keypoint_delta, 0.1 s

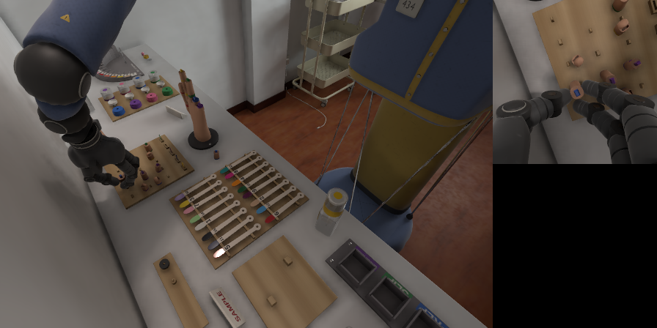R -366 524 419, -10 98 18, 97 5 25, 6, tips 0 -15 176, 15 18 178, -15 8 177. Base. Camera 1365, -4 75 66, 100 5 0

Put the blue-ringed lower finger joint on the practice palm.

R500498500505499501494499498t500506498i500493497m500497498 B500500500
